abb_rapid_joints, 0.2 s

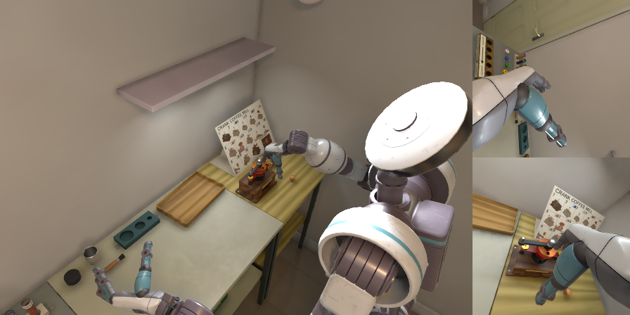R joints 32 43 -17 129 22 -100 52, 591 -303 996, 1 0 -100, 94 -35 1, 82, tips 22 -14 152, 20 122 154, 9 54 93. L joints 15 20 48 134 49 -66 97, 540 542 1252, 88 -47 11, -47 -80 36, 119, tips 21 14 152, 30 -130 154, 6 -130 154. Torso joints 530. Base. Camera 37 754 2001, 46 -63 -63, -79 -62 4
T_ROB_R: MoveAbsJ [32.2,43.2,-17.1,129.1,21.9,-99.9,52.2], vmax, fine, tool0;
T_ROB_R: g_MoveTo 81.6;
T_ROB_R: Set_thumb [21.8,-14.0,151.8];
T_ROB_R: Set_index [19.5,121.8,154.2];
T_ROB_R: Set_middle [8.8,54.2,92.8];
T_ROB_L: MoveAbsJ [15.2,19.9,48.0,133.6,49.1,-66.3,97.1], vmax, fine, tool0;
T_ROB_L: g_MoveTo 119.0;
T_ROB_L: Set_thumb [21.4,13.5,151.9];
T_ROB_L: Set_index [29.9,-129.6,153.6];
T_ROB_L: Set_middle [5.8,-130.1,154.5];
Set_torso [529.8];
Set_base [0.0,0.0,0.0];

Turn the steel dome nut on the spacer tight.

T_ROB_R: MoveAbsJ [32.6,42.7,-17.8,129.4,21.9,-100.2,52.0], vmax, fine, tool0;
T_ROB_R: g_MoveTo 79.8;
T_ROB_R: Set_thumb [21.6,-13.8,152.2];
T_ROB_R: Set_index [24.0,117.5,155.6];
T_ROB_R: Set_middle [8.8,54.3,92.2];
T_ROB_L: MoveAbsJ [15.3,19.9,47.9,133.5,49.1,-66.3,97.1], vmax, fine, tool0;
Set_base [0.1,-0.1,0.0];
